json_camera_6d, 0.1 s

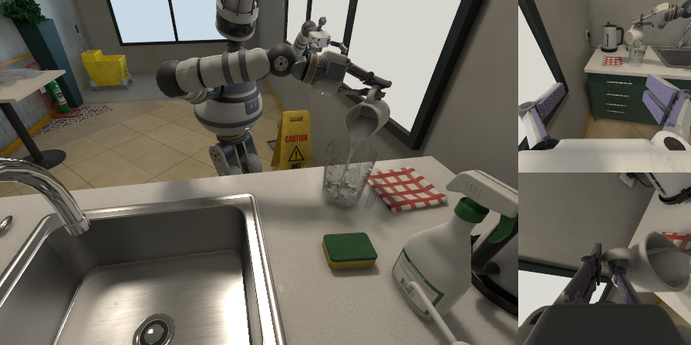R 272 -192 581, 97 25 8, -26 95 18, 10. L 293 -487 1028, 28 75 -60, -96 18 -22, 120. Camera 1376, -1 -80 -60
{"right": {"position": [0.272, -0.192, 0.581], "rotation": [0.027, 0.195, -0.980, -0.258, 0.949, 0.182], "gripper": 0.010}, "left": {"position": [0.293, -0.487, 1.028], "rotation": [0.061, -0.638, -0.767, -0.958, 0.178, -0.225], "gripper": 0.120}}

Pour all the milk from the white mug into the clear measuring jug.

{"right": {"position": [0.265, -0.189, 0.573], "rotation": [0.006, 0.256, -0.967, -0.210, 0.946, 0.249], "gripper": 0.000}, "left": {"position": [0.293, -0.487, 1.028], "rotation": [0.061, -0.639, -0.767, -0.958, 0.178, -0.225], "gripper": 0.120}}
